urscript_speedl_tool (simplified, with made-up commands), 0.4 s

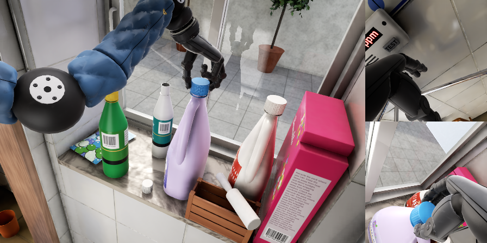R 75 270 577, 0 100 0, 97 0 23, 40, tips 17 17 124, 26 74 124, 6 75 125, -13 41 60. L -752 153 879, 0 100 0, -40 0 -92, 96, tips 17 13 122, 29 -106 123, 6 -107 125, -18 -107 121. Camera 630, 6 56 82, 99 -11 0

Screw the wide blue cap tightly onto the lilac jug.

right: speedl(in_tool([0.000, 0.003, -0.001, 0.00, -0.01, 1.34]), a=5)
right: rq_move(187)
right: set_thumb([0.000, 0.002, 0.000])
right: set_index([0.000, -0.003, 0.000])
right: set_middle([0.000, -0.002, -0.002])
right: set_ring([0.000, 0.003, -0.006])
left: speedl(in_tool([0.000, -0.001, 0.000, 0.00, 0.00, 0.00]), a=5)
left: rq_move(0)
left: set_thumb([0.000, 0.000, 0.000])
left: set_index([0.000, 0.000, 0.000])
left: set_middle([0.000, 0.000, 0.000])
left: set_ring([0.000, 0.000, 0.000])
